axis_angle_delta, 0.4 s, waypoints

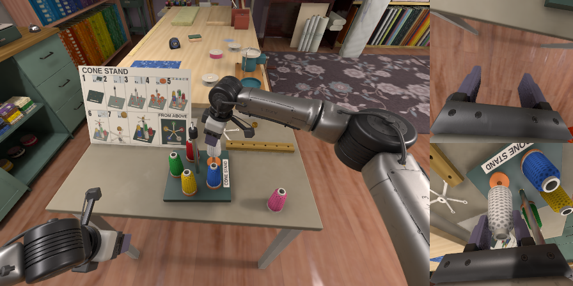R 650 -174 163, 13 16 -98, -78 63 0, 39. L 455 165 99, 30 -12 -95, -41 -91 -1, 66. Base. Head -20 47. Camera 235 -27 605, 64 -23 -73, -34 -94 0

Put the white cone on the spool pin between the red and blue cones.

right position: 0.0 0.0 -4.1; rotation: -0.22 -0.86 -0.47 0.1; gripper: 3.5
left position: 0.0 0.0 0.0
base: 0.0 0.0 0.0
head: 0.2 0.1
